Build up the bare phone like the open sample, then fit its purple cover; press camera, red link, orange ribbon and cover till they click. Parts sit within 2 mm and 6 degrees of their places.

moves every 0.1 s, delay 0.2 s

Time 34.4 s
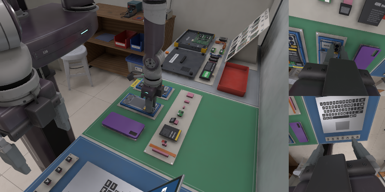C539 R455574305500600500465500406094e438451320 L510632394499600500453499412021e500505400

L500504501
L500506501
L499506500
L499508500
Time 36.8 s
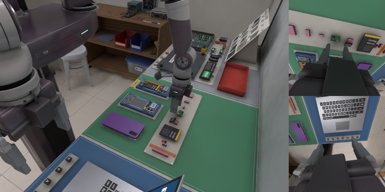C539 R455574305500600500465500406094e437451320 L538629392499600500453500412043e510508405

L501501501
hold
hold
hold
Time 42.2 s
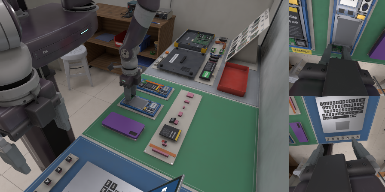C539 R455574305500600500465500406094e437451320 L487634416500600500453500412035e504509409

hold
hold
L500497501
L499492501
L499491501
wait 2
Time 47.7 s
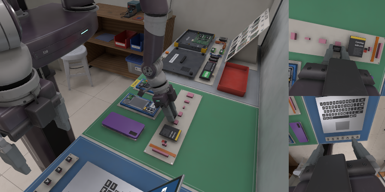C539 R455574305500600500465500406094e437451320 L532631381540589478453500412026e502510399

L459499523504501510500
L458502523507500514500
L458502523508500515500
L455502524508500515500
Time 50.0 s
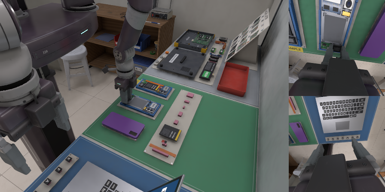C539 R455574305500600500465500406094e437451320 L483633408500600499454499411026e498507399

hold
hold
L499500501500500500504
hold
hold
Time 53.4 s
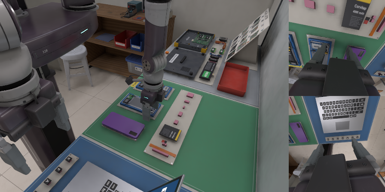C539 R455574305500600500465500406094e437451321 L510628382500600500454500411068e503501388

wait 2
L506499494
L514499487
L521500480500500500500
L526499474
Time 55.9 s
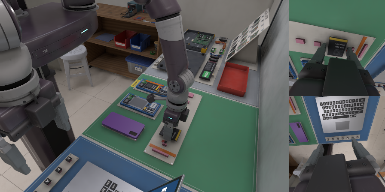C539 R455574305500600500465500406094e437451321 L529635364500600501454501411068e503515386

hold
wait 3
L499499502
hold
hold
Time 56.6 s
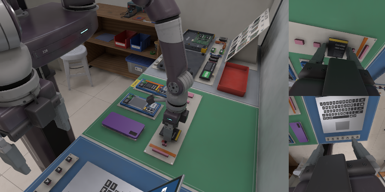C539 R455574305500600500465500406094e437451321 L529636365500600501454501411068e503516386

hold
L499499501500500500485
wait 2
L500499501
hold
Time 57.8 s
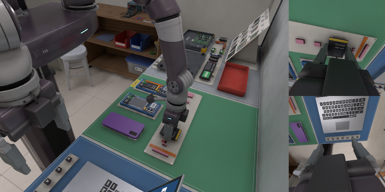C539 R455574305500600500465500406094e437451321 L529634365501600501454501411056e503515386

L478487528
L470494538
L467498542
L468499543500500500500
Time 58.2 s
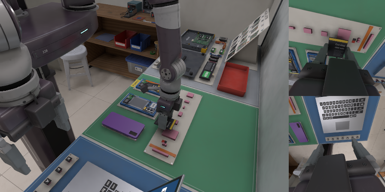C539 R455574305500600500465500406094e437451321 L520628376501600500454500411056e504503389

L468500543
L467500542
L468500541500500501500
L471502538
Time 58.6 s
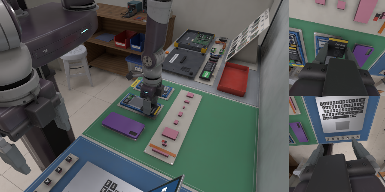C539 R455574305500600500465500406094e437451320 L506628394501600499454500411056e506500395

Re499500500 L479508527500500500500e511514511
L488512515
L495509506
hold
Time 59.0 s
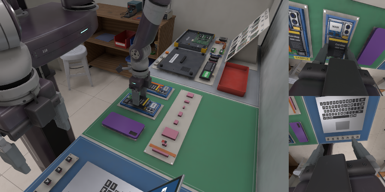C539 R455574305500600500465500406094e437451321 L497631406500600499453499412056e510505400

hold
L499499501
hold
hold
hold
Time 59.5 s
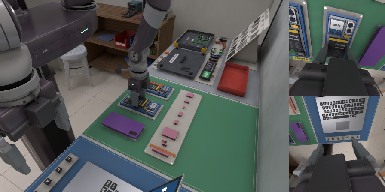C539 R455574305500600500465500406094e437451321 L497632406500600499453499411056e510506400

hold
L499500500
L499502501
L499503501501500501500
L499503501
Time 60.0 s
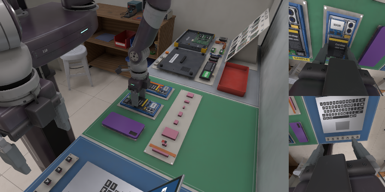C539 R455574305500600500465500406094e437451321 L497633406500600499453499411056e510506400

L500503500
L500503500
L499502501
L499501501
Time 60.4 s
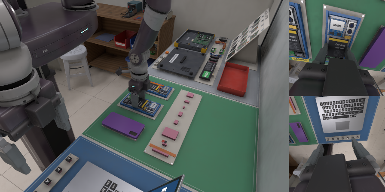C539 R455574305500600500465500406094e437451321 L497634406499600500453500412056e510508400

hold
hold
L500499501
hold
hold
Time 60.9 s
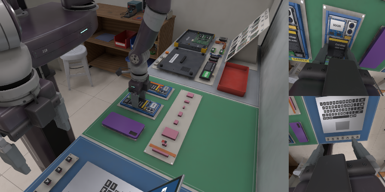C539 R455574305500600500465500406094e437451321 L497635406499600500453500412056e510508400

hold
L499500501500500500510
L499500501500500500504
hold
hold
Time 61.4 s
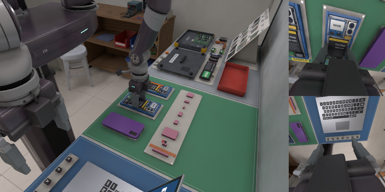C539 R455574305500600500465500406094e437451321 L497635407499600500454499411066e510508400

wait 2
L499497500
L499493501
L499491501
L500494501500501499500
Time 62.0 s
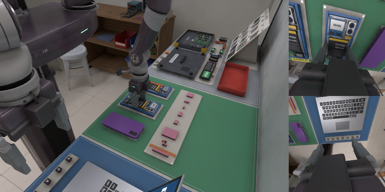C539 R455574305500600500465500406094e437451321 L497634406499600500454500411060e510507400

hold
L499499501500500500500
hold
hold
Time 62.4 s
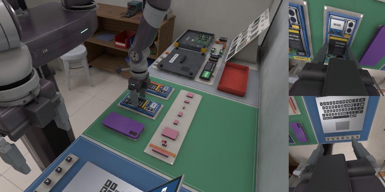C539 R455574305500600500465500406094e437451321 L497632407500600500453500412060e510506400

L502493493500500500460
L506488484500500500460
L513490471500500500460
L518496459
L521498453
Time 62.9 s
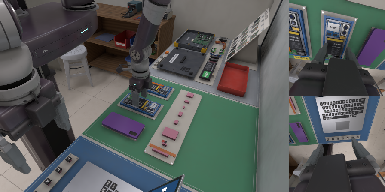C539 R455574305500600500465500406094e437451321 L499629402500600500453500412060e508502398

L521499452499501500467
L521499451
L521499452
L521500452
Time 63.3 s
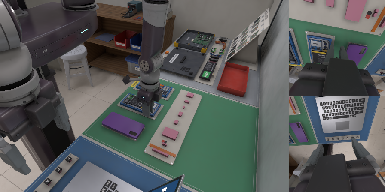C539 R455574305500600500465500406094e437451321 L509629378499600501452500412019e501501386

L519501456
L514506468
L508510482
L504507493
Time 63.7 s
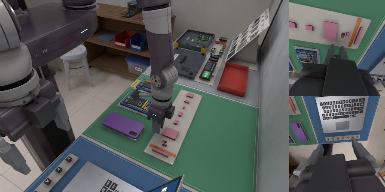C539 R455574305500600500465500406094e437451321 L517630360500600501452501412019e497508380

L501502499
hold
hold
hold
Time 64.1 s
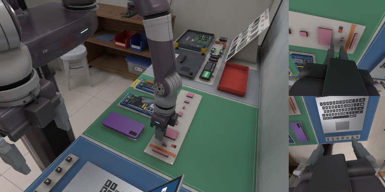C539 R455574305500600500465500406094e437451321 L518632358500600500452500412019e497511379

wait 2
L506493497500501500504
L514487493
L526490486500501500500
L535497481
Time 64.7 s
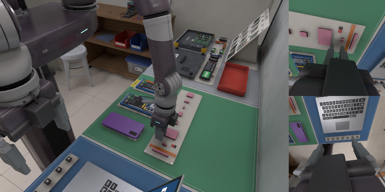C539 R455574305500600500465500406094e437451321 L520630356500600500452500412023e498510380

L530505484499501499500
L518510491499501499500
L508508496
hold
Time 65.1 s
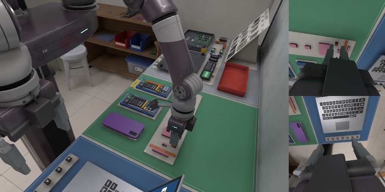C539 R455574305500600500465500406094e437451321 L532631349500600500450500413023e499521382

L499499501
hold
hold
hold
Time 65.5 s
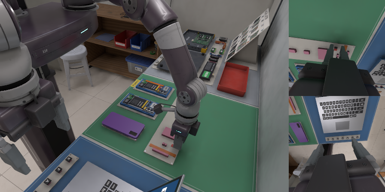C539 R455574305500600500465500406094e437451321 L534632349500600500450500413023e499523382

hold
hold
L500505501
L500511502500499501500
L500514502
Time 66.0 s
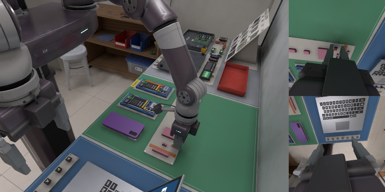C539 R455574305500600500465500406094e437451321 L534632349500600500450500413023e499523382

L500512502
L499507502
hold
L499500501
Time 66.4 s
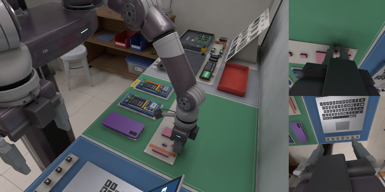C539 R455574305500600500465500406094e437451321 L534638349499600500451500413023e499530383

hold
L499500501500500500486
hold
hold
hold
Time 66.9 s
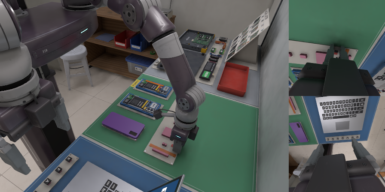C539 R455574305500600500465500406094e437451321 L534638349500600500451500413011e499530383

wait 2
L499494501499503501500
L498489501498506501500
L498489501496511501500
L497493502495516501500
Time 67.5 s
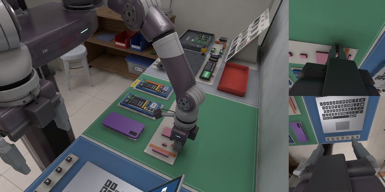C539 R455574305500600500465500406094e437451321 L534637349499600500449499414012e499527383

L498496503495518501500
L497497503495517502500
L497497502495517501500
L497497502494518500500
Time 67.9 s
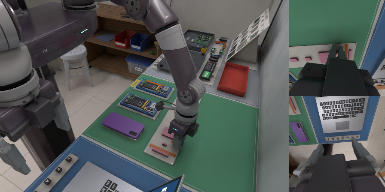C539 R455574305500600500465500406094e437451321 L533634349497600494432494427012e501524384

L497497502494518500500
L497497502494517500500
L498497502494517500500
L497498503493517500500
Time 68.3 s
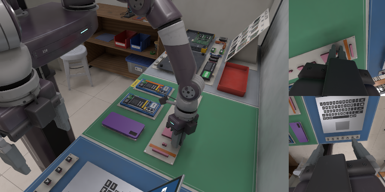C539 R455574305500600500465500406094e437451321 L532634350493599487416488448012e503521385

L497497502493517499500
L498497502492517499500
L497498503491517499500
L497498502491517499500
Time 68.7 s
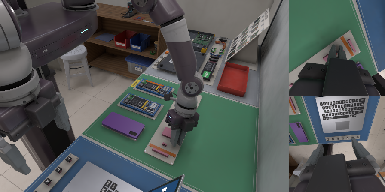C539 R455574305500600500465500406094e437451321 L531633350489597479404484476012e505520389

L497497502491516499500
L498497502490515499500
L498497502489516498500
L497498502489515498500
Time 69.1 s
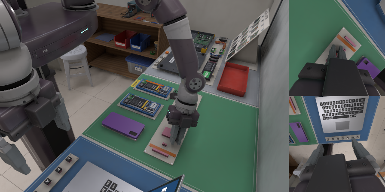C539 R455574305500600500465500406094e437451321 L530632351484594471401483499012e507520391

L497498502489515498500
L498498502489515497500
L498498502488514496500
L497499502488513497500
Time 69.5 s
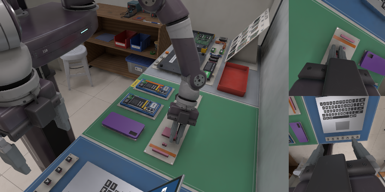C539 R455574305500600500465500406094e437451321 L529632351478588459404488527012e510522396

L497503502491510497500
L499507502494507497500
L500505503501504497500
L501502504508501495500
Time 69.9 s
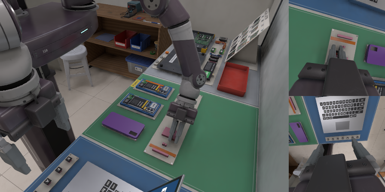C539 R455574305500600500465500406094e437451321 L528633352473583450411498545012e511526400

L500500503513500493500
L499499503515500493500
L500498503514500493500
L500498503514500493500
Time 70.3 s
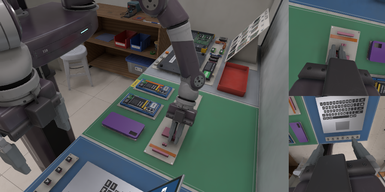C539 R455574305500600500465500406094e437451321 L529634353479590462412499547012e508522394

L500498504513500493500
L500499505512500494500
L500500505513500494500
L501500505514500493500
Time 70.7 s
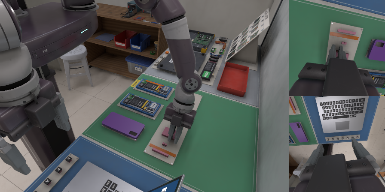C539 R455574305500600500465500406094e437451321 L529633354489598481412500547012e505518388

L502500505512500494500
L503501507508500496500
L503502507
L502502507501500499500
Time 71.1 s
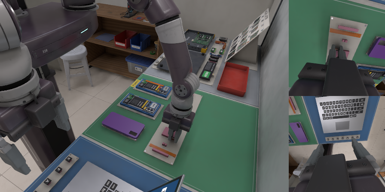C539 R455574305500600500465500406094e437451321 L530634355497600497412499547012e501518384

L501497505
L500493501
L500493495
L500496492
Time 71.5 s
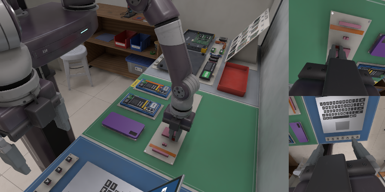C539 R455574305500600500465500406094e437451321 L531634357499600500412499547012e501518384

L500498490
L501499490
L501501491
L500503493
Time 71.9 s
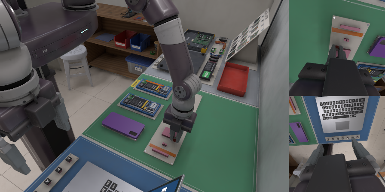C539 R455574305500600500465500406094e437451321 L531632354499600500412499547012e500519383

L500506496
L500509500
L500510502
L500508502
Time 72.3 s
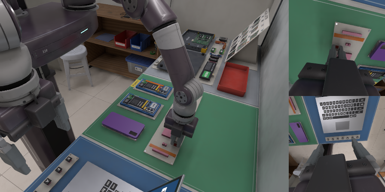C539 R455574305500600500465500406094e437451321 L532635351499600501412499547012e499524382

L500506502
L500501501
hold
hold
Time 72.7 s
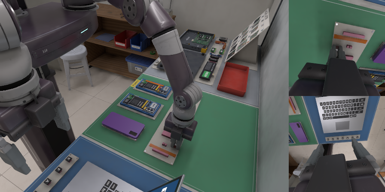C539 R455574305500600500465500406094e437451321 L532638351499600500412499547009e499527382

L500499501
hold
hold
hold
hold
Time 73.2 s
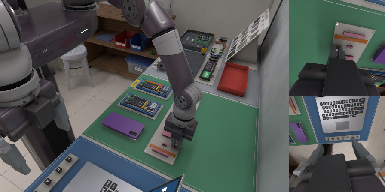C539 R455574305500600500465500406094e437451321 L532637351499600500412499547009e499527383

L499495501
L499490501500498500500
L499487501500489500500
L499488501500478500500
L500491501500471500500
